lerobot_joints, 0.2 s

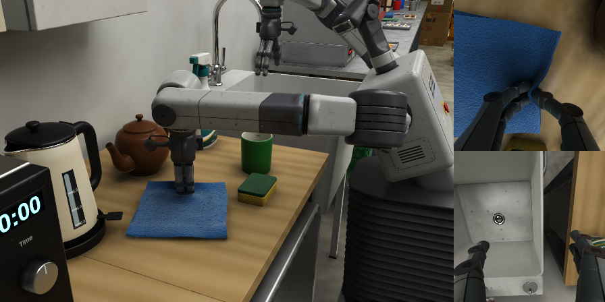R joints 157 15 -82 94 129 -103 -4, 544 42 191, 0 0 -100, 0 100 0, 126, tips 0 -75 146, 12 74 147, -12 74 147. L joints 46 113 -21 86 -59 87 -76, 547 587 25, 6 -14 -99, 44 -89 15, 0, tips 0 13 146, 12 -5 147, -12 -3 147. Torso joints 25. Camera 96 1353 501, 38 -83 -40, -91 -41 0
{"right_j1.pos": 156.6, "right_j2.pos": 14.5, "right_j3.pos": -82.3, "right_j4.pos": 93.9, "right_j5.pos": 129.0, "right_j6.pos": -102.5, "right_j7.pos": -3.5, "right_grip.pos": 100, "right_thumb_x.pos": 0.0, "right_thumb_y.pos": -74.9, "right_thumb_z.pos": 145.6, "right_index_x.pos": 11.5, "right_index_y.pos": 73.6, "right_index_z.pos": 146.7, "right_middle_x.pos": -11.5, "right_middle_y.pos": 73.6, "right_middle_z.pos": 146.7, "left_j1.pos": 46.1, "left_j2.pos": 113.3, "left_j3.pos": -21.4, "left_j4.pos": 86.0, "left_j5.pos": -59.2, "left_j6.pos": 87.3, "left_j7.pos": -76.1, "left_grip.pos": 0, "left_thumb_x.pos": 0.0, "left_thumb_y.pos": 12.7, "left_thumb_z.pos": 146.3, "left_index_x.pos": 11.5, "left_index_y.pos": -5.3, "left_index_z.pos": 147.0, "left_middle_x.pos": -11.5, "left_middle_y.pos": -2.9, "left_middle_z.pos": 147.0, "t1.pos": 24.9}

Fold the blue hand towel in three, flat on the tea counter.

{"right_j1.pos": 156.6, "right_j2.pos": 14.5, "right_j3.pos": -82.4, "right_j4.pos": 93.8, "right_j5.pos": 128.9, "right_j6.pos": -102.5, "right_j7.pos": -3.6, "right_grip.pos": 100, "right_thumb_x.pos": 0.0, "right_thumb_y.pos": -74.9, "right_thumb_z.pos": 145.6, "right_index_x.pos": 11.5, "right_index_y.pos": 73.6, "right_index_z.pos": 146.8, "right_middle_x.pos": -11.5, "right_middle_y.pos": 73.6, "right_middle_z.pos": 146.8, "left_j1.pos": 45.6, "left_j2.pos": 113.1, "left_j3.pos": -20.9, "left_j4.pos": 86.0, "left_j5.pos": -59.3, "left_j6.pos": 87.1, "left_j7.pos": -75.9, "left_grip.pos": 7, "left_thumb_x.pos": 0.0, "left_thumb_y.pos": 16.2, "left_thumb_z.pos": 144.8, "left_index_x.pos": 11.5, "left_index_y.pos": -14.9, "left_index_z.pos": 146.5, "left_middle_x.pos": -11.5, "left_middle_y.pos": -14.6, "left_middle_z.pos": 146.5, "t1.pos": 24.8}
